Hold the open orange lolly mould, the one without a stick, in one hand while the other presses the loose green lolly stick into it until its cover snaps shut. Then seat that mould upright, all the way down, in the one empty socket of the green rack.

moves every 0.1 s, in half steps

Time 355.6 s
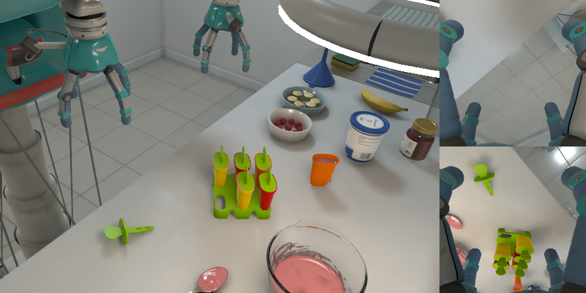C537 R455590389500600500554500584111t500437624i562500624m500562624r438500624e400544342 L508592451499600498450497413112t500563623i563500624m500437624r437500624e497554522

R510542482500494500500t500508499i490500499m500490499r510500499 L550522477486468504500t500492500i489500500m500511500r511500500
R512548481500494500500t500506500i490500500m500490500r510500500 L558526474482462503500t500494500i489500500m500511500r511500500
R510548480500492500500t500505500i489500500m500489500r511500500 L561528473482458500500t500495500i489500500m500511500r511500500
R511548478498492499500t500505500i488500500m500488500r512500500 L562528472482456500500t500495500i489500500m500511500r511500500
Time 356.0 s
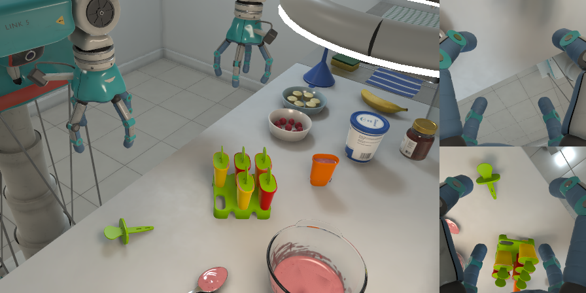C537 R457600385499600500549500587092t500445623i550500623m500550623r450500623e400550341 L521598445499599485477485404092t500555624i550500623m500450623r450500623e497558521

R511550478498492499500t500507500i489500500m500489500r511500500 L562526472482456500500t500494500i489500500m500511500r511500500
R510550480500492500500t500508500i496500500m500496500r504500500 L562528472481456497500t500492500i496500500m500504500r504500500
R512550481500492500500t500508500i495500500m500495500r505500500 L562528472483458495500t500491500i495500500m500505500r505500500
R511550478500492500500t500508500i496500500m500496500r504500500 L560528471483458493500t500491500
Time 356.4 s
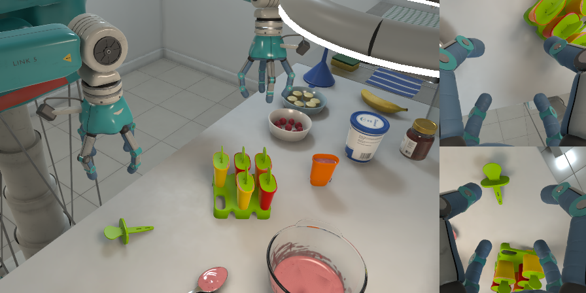C537 R460612380499600500544500590075t500454623i543500623m500543623r457500623e400557340 L535605438508596473509472404075t500545624i543500624m500457624r457500624e498563517

R510550480500492500500t500498500i497500500m500497500r503500500 L560526471484456491500t500500499i493500499m500507499r507500499
R510548480498492499500t500507499i485500497m500485497r515500497e498520499 L560526471484456491500t500490498i480500495m500520495r520500495
R510546482498492499500t500504500i499500500m500499500r501500500 L560530471484458491500t500496499i495500499m500505499r505500499
R508542485500494500500t500509499i491500498m500491498r509500498 L559532472484458488500t500498500i505500501m500495501r495500501
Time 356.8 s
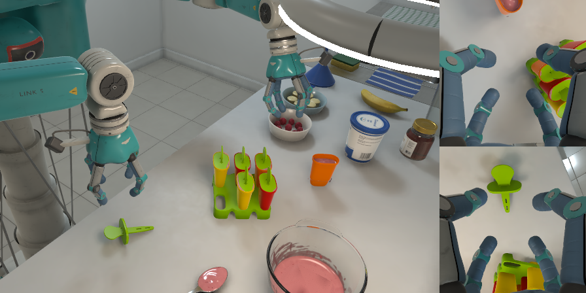C537 R463623376500600500539500592061t500460623i535500623m500535623r465500623e400562340 L549612431524591467536460416056t500538622i531500621m500469621r469500621e498568511

R506540487500494500500t500501500i506500501m500506501r494500501 L558536474485456487500
R505538488 L552540474488458487500
R504540490500496500500 L545546476491462486500
R504536493500494500500 L536544481492468488500
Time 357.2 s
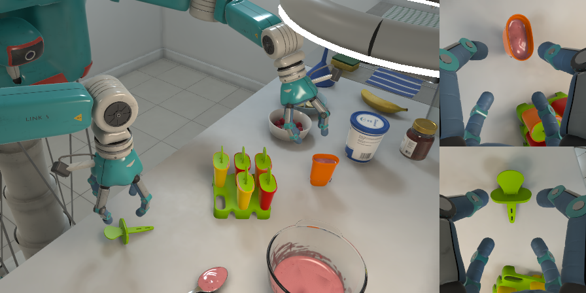C537 R464632373499600500535500594065t500461623i539500623m500539623r461500623e400568340 L561622426542586469555449434067t500540623i540500623m500460623r460500623e498573503

R502530494 L528540487494474489500
R501516498 L517526493495482493500
R498504499
L499498502
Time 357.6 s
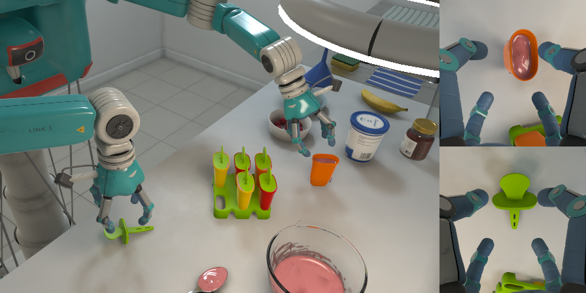C537 R465636372500600500534500594065t500461623i540500623m500540623r460500623e400570341 L564627424548583472560445441067t500540623i540500623m500460623r460500623e497577499

hold
R499498502
hold
hold
R497494503 L499494502
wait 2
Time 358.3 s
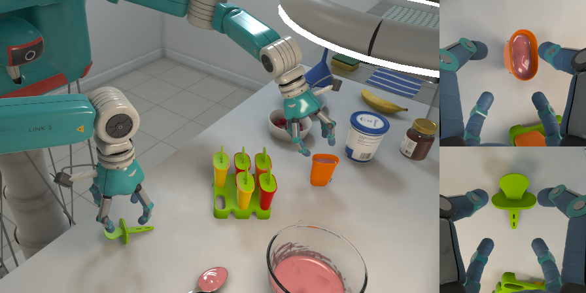C537 R465635373500600500534500594065t500461623i540500623m500540623r460500623e400570341 L564626424548583472560446441067t500540623i540500623m500460623r460500623e497577499

hold
R499510502t500505500i495500500m500495500r505500500 L505510491502500501500
R499524504t500512500i488500500m500488500r512500500 L512524481503502503500
R499530504t500512500i488500500m500488500r512500500 L513528477502502504500
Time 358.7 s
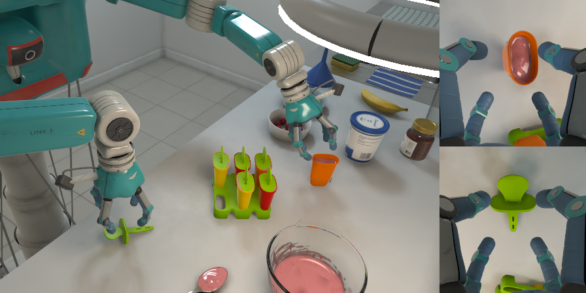C537 R465638373500600500534500594056t500466623i536500623m500536623r464500623e400572341 L565629422547584473560447440067t500540623i540500623m500460623r460500623e496578494

R500526503t500506500i494500500m500494500r506500500 L513524479500502503500
R499520504t500504499i493500498m500493498r507500498 L511520488502502501500
R497516503t500503500i496500500m500496500r504500500 L508516494
R499514502t500502499i496500499m500496499r504500499 L508514494
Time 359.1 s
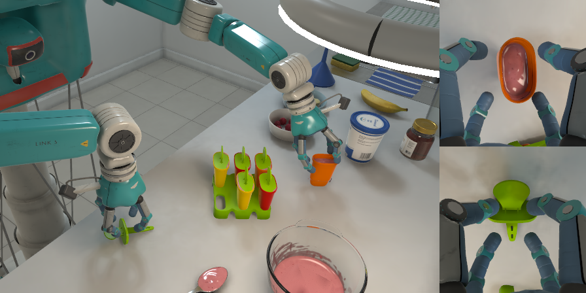C537 R465644373500600500534500594039t500474623i526500622m500526622r474500622e401575342 L568635419545585473560449439067t500540623i540500623m500460623r460500623e493579484

R499512502t500505499i492500498m500492498r508500498 L507512495
R499506502t500501500i499500500m500499500r501500500 L503506497
Rt500503500i495500499m500495499r505500499
Rt500499501i501500501m500501501r499500501
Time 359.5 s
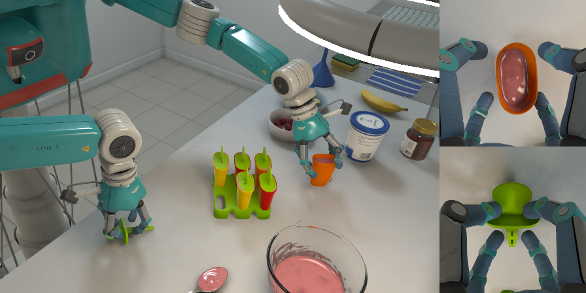C537 R465646373500600500534500594032t500477622i522500622m500522622r478500622e401576342 L569637418545585473560449439067t500540623i540500623m500460623r460500623e492580480

Ri503500501m500503501r497500501 Lt500496500i496500500m500504500r504500500
Lt500488500i488500500m500512500r512500500
Li488500500m500512500r512500500
Lt500488500i487500500m500513500r513500500
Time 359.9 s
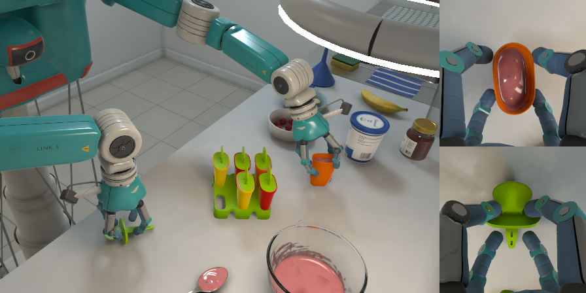C537 R465646373500600500534500594035t500476623i524500623m500524623r476500623e401576342 L569637418545585473560449439050t500531623i532500623m500468623r468500623e492580480

Lt500494501i490500500m500510500r513500500
Lt500499500i498500499m500502499
Lt500495498i493500497m500506497r503500498
Lt500491496i488500495m500512495r506500496
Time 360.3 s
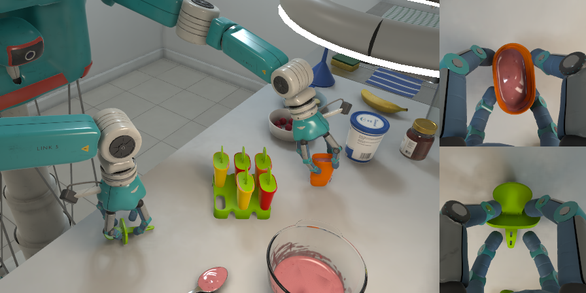C537 R465646373500600500534500594035t500476623i525500623m500525623r475500623e401576342 L569637418545585473560449439046t500530624i530500624m500470624r476500624e492580480

L499496502t500490496i486500495m500513495r507500495
L499486502i486500495m500514496r509500496
L499474502t500491497i485500495m500514495
L499466502
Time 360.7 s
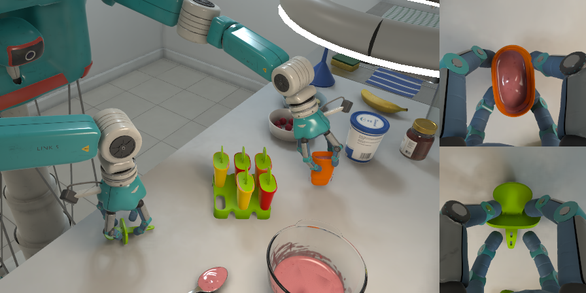C537 R465646373500600500534500594035t500476623i525500623m500525623r475500623e401576342 L569635418545585473560449439042t500528623i528500623m500472623r477500622e492579481

L497466503
L497478503
L497490500
hold
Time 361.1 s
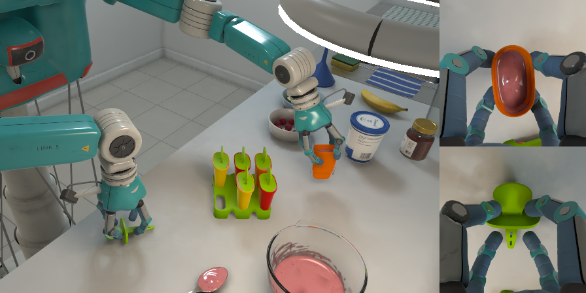C537 R465646373500600500534500594035t500476623i525500623m500525623r475500623e401576342 L569631418545585473560449439042t500528623i528500623m500472623r477500622e493577483

hold
Rt500504500i497500500m500497500r503500500
Ri496500500m500496500r504500500
Rt500505500i496500500m500496500r504500500
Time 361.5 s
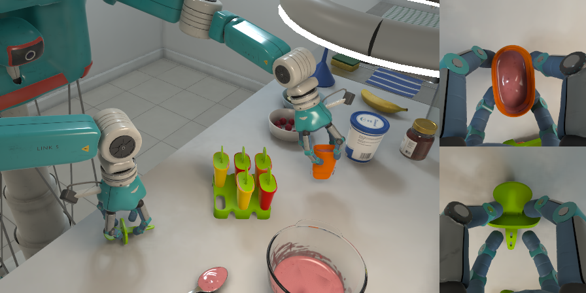C537 R465646373500600500534500594031t500479623i523500623m500523623r477500623e401576342 L569631418545585473560449439042t500528623i528500623m500472623r477500622e493577483

Rt500505500i496500500m500496500r504500500
Rt500504500i496500500m500496500r504500500
Rt500505500i496500500m500496500r504500500
Rt500503500i498500500m500495500r505500500
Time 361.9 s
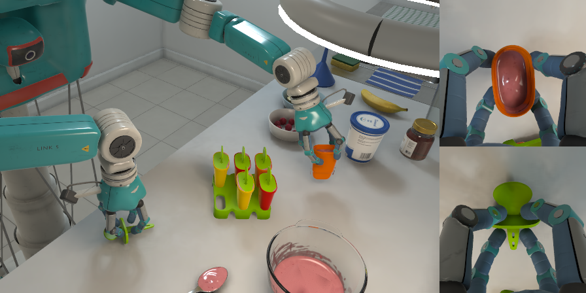C537 R465646373500600500534500594022t500483623i520500623m500519623r481500623e401576342 L569631418545585473560449439042t500528623i528500623m500472623r477500622e493577483

Rt500499500i501500500m500495500r505500500
Rt500499499i500500499m500495500r505500500
Rm500495500r505500500
R497498500m500495500r505500500
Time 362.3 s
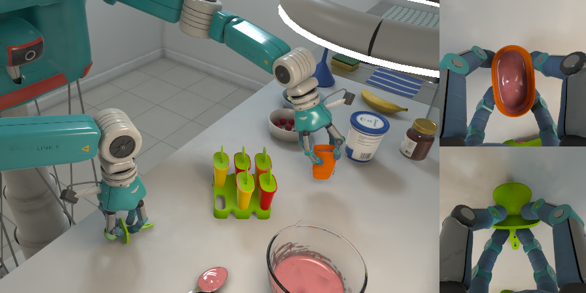C537 R465646373500600500534500594017t500483623i520500623m500513623r487500623e401576342 L569631418545585473560449439042t500528623i528500623m500472623r477500622e493577483

Rm500495500r505500500
Rm500495500r505500500
Rm500495500r505500500 Li485501495m501513496r508501498
Rm500494500r506500500 Li485501495m501513496r508501498
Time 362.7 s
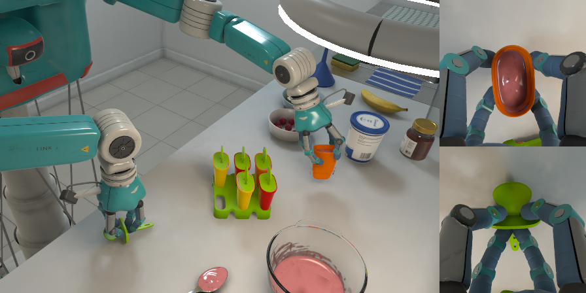C537 R465646373500600500534500594012t500482623i520500623m500508624r492500624e401576342 L569631418545585473560449439042t500528623i528500623m500472623r476500622e493577483

Ri499500500m500498499r502500499 Li485501495m501513496r508501497
Rt500504499i494500498m500493496r507500496 Lt500491497i486501495m501513496r509501497
Rm500493495r507500495 Li486501495m501513496r509501497
R499496502m500494497r506500497 Li486501495m501513495r508501497
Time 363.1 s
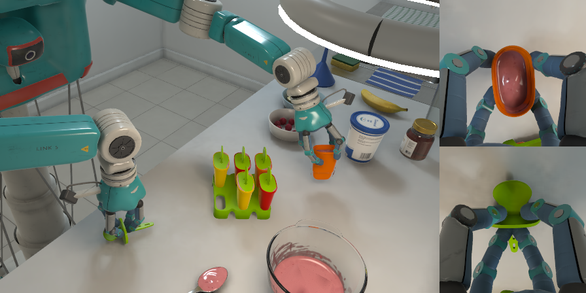C537 R465646373500600500534500594010t500483623i520500623m500506623r493500623e401576342 L569631418545585473560449439042t500528623i528500623m500473623r476500622e493577483

R499488502i495500498m500495497 Lt500491497i485500495m500514495r511500496
R499478502
R499474502
R499474502
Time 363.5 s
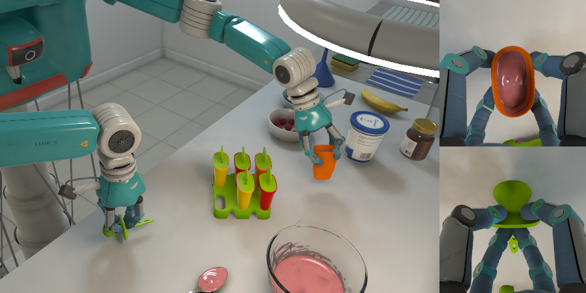C537 R465643373500600500534500594010t500483623i520500623m500507623r493500623e401575342 L569631418545585473560449439041t500528623i528500623m500473623r477500622e493577483

hold
R500492500
hold
hold
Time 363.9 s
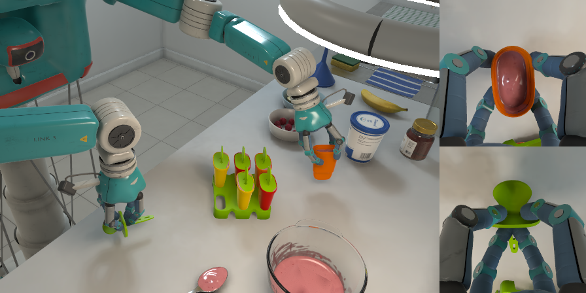C537 R465641373500600500534500594010t500483623i520500623m500507623r493500623e401574342 L569631418545585473560449439041t500528623i528500623m500473623r477500622e493577483

R502498510500512500500 L494488500
R508498521499526502500e518494519 L490478502500502500500
R513496533497542503500 L489474504501504498500
R518496543499554504500 L488474505503506500500
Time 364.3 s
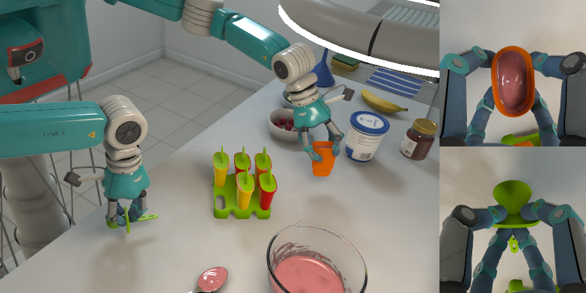C537 R467641377498600499551502586010t500483623i520500623m500507623r493500623e404573345 L568628418545585473559449438041t500528623i528500623m500473623r477500622e494576486

R521496545499560504500 L486474504
R524496545499562504500 L486474501500504500500
R523496547499564504500 L487474502500504500500
R521496548500564506500 L487474502502504501500
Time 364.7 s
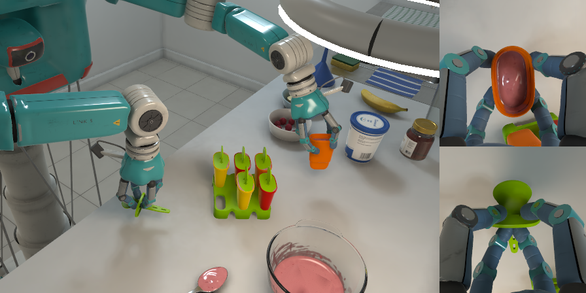C537 R472641387494600500584505554010t500483623i520500623m500507623r493500623e410575356 L565623419544585472557449436041t500528623i528500623m500473623r477500622e496574490

R523496547502564504500 L487474502502504501500
R524496545502564504500 L486474501503506500500
R523498547502562504500 L487474502
R520498547502562504500 L486474504500504500500
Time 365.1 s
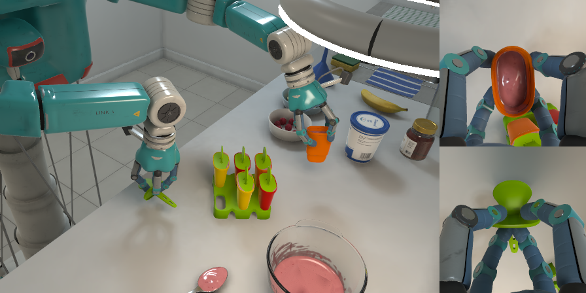C537 R477640397491600505599508510010t500483623i520500623m500507623r493500623e415576367 L563618419543586472555451433041t500528623i528500623m500473623r477500622e497571492

R518500540503558503500e515498543 L487474502500504500500
R515506532503550503500 L487474502503504500500
R508516518502536501500 L487474502503506500500
R502524507503522500500 L486474501500506500500
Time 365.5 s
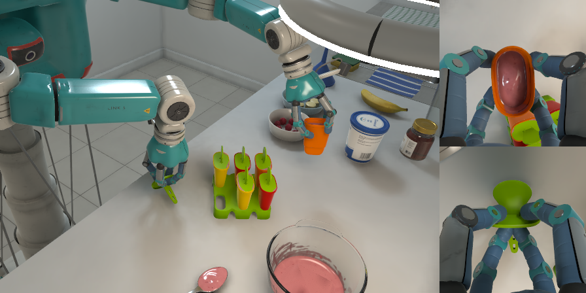C537 R481643404492599510596511473010t500483623i520500623m500507623r493500623e417577375 L561613419542586472553451430041t500528623i528500623m500473623r477500622e497569494

R500518503501510498500 L484474500500506500500
R499510502r505500497 L483476501503506500500
Rt500501499i497500499m500500499r500500498 L483476501503506500500
Rt500497500i501500500m500510500r490500500 L483478501500508500500
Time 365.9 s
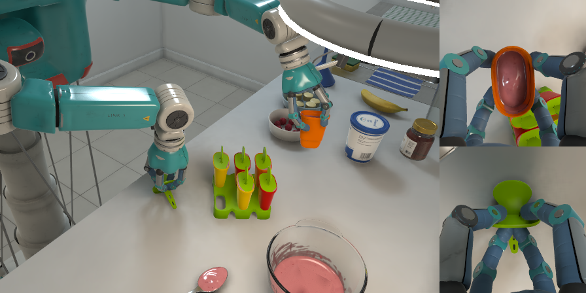C537 R481646404493599511594510469011t500483623i520500623m500507623r493500623e417579376 L557609419541587471550452427041t500528623i528500623m500473623r477500622e498567496

Rt500494500i504500500m500516500r484500500 L482478500500508500500
Rt500494500m500515500 L482480500502508501500
Rr490500500 L480478498503508500500
R498494499t500498500i502500500m500506500r494500500 L480480498501508498500
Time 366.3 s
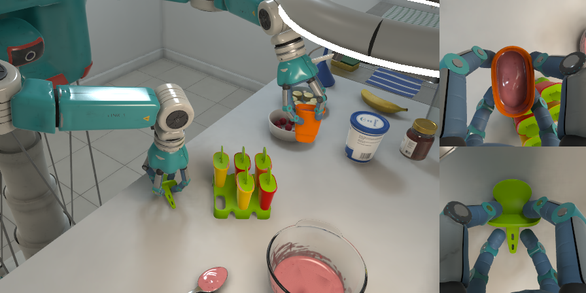C537 R481646404493599511594510469031t500477623i523500623m500522623r479500623e417579376 L554605419539587469545453424041t500528623i528500623m500473623r477500622e498565498

R500476497t500494500i506500500m500508500r492500500 L479482497501510498500
R500458497t500496500i504500500m500505500r495500500 L477482499500512500500
R494450489505494488500t500489500i512500500m500512500r488500500 L470478495500514500500
R485450481511488475500t500487500i514500500m500514500r486500500 L463480491503518500500
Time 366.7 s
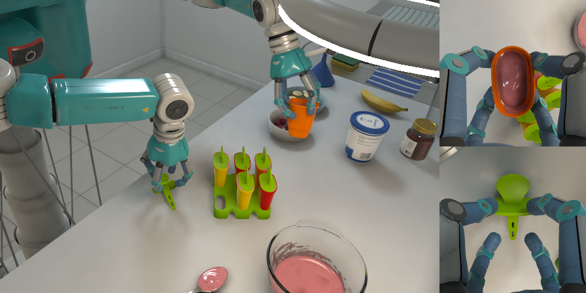C537 R481639403496599512595508471045t500471623i528500623m500529623r471500623e416576370 L549602418536587466538453420041t500528623i528500623m500473623r477500622e498564501

R473462471518484465500 L454480486503524500500
R467476468521480458500m500507500 L447480485501528498500
R463482470527478454500 L442484487501532498500
R460484470530476454500t500499500e406536401 L438488483503536500500
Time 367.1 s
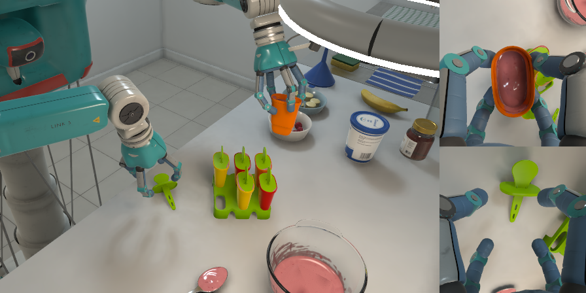C537 R475633397522593529597482483067t500460623i540500623m500540623r460500623e401579344 L538598414529587461520454413041t500528623i528500623m500473623r477500622e498563503

R461484468533476457500 L433492479503538500500
R462484467534476458500 L432492477500538500500
R463488470537476461500 L433494479500536500500
R463488470539476462500 L431494479501536498500
